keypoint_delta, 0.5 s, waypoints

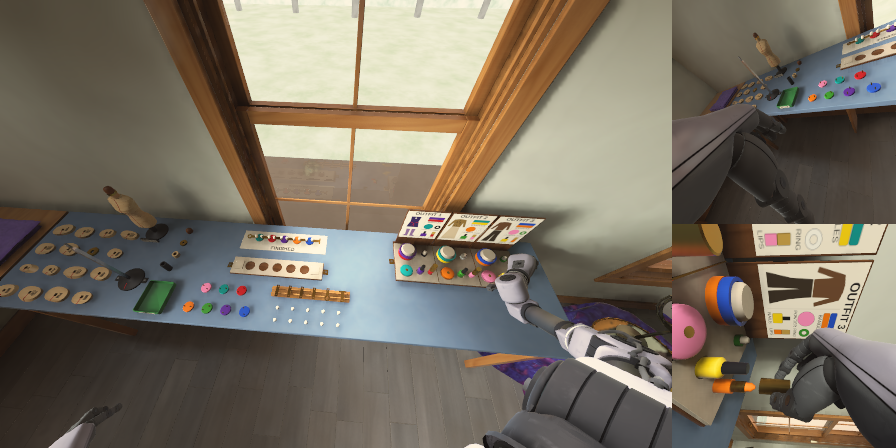R 724 794 363, 82 57 1, 14 -23 96, 6, tips 16 31 124, 22 60 125, 5 45 63, -12 43 55, -28 40 51. L -482 669 -92, 0 100 0, 59 0 -81, 96, tips 15 12 123, 26 -105 124, 5 -106 125, -16 -106 122, -40 -102 103. Base. Camera 908, 0 81 59, 100 0 0

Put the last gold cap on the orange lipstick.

R510506502506491507504493495t502514496i499487495m500500500r500500500l500500500 L500500500 B500500500
